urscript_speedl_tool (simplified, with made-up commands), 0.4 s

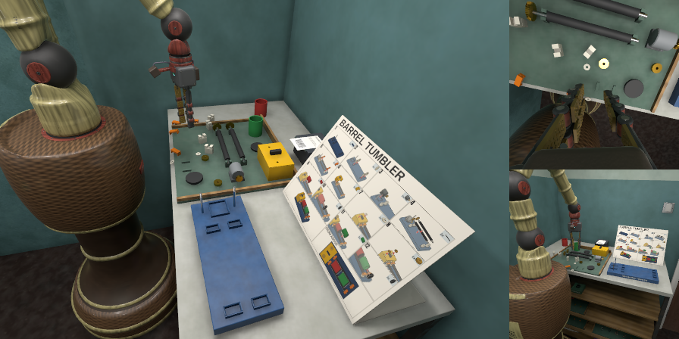R -201 433 803, 0 100 -2, 52 -2 -85, 31. Base. Camera 604, 3 62 78, 100 -4 0

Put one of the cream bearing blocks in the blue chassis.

speedl(in_tool([0.134, -0.159, 0.085, 0.00, 0.01, -0.20]), a=5)
rq_move(194)
set_base([0.000, 0.000, 0.000])
